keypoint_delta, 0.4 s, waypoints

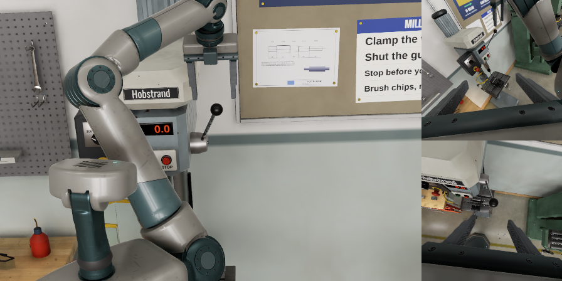R -21 591 1671, 1 94 34, 100 0 -4, 85. L -521 572 1360, 57 49 66, 64 23 -73, 128. Camera 2258, -2 40 92, 100 5 0

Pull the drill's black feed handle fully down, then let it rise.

done
